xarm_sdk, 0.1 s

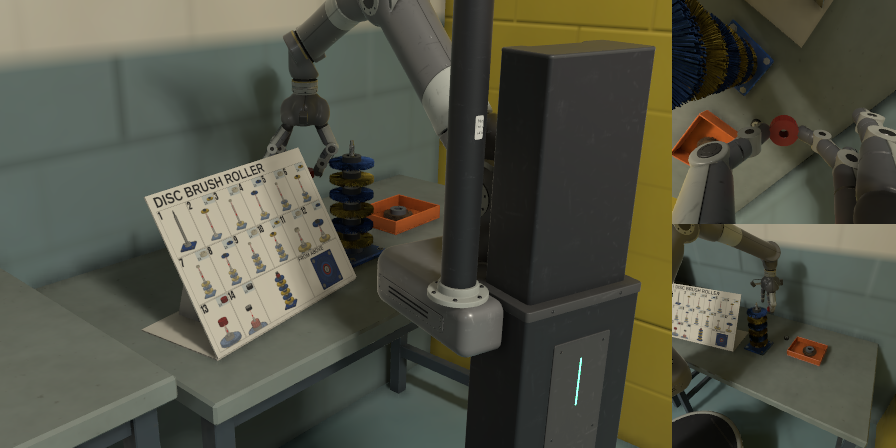R 675 48 180, 1 0 -100, 52 86 1, 33, tips 0 -30 175, 30 98 176, 0 27 178, -30 97 175. Base. Camera -873 792 651, 83 -44 -34, -47 -88 0
arm.set_servo_cartesian([674.7, 47.7, 180.0, 179.5, 0.3, 148.9])
arm.set_gripper_position(185)
arm.move_thumb(0.0, -29.8, 175.5)
arm.move_index(30.3, 97.5, 175.6)
arm.move_middle(0.0, 26.5, 177.7)
arm.move_ring(-30.3, 97.1, 175.5)
base.move(0.0, 0.0, 0.0)

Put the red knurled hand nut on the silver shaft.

arm.set_servo_cartesian([655.7, 39.6, 226.4, 180.1, -0.1, 148.5])
arm.set_gripper_position(101)
arm.move_thumb(0.0, -16.3, 171.6)
arm.move_index(30.3, 97.4, 175.7)
arm.move_middle(0.0, 5.8, 170.9)
arm.move_ring(-30.3, 95.7, 175.9)
base.move(0.2, 0.0, 0.0)
